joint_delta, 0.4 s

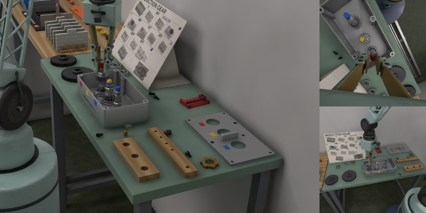R joints 53 14 130 0 36 -15, 341 -408 124, 0 0 -100, 62 79 0, 19. Torso joints 26. Base. Camera -1310 152 869, 80 -39 -46, -41 -91 5

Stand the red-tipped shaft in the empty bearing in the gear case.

R500506504500491500481 B500500500
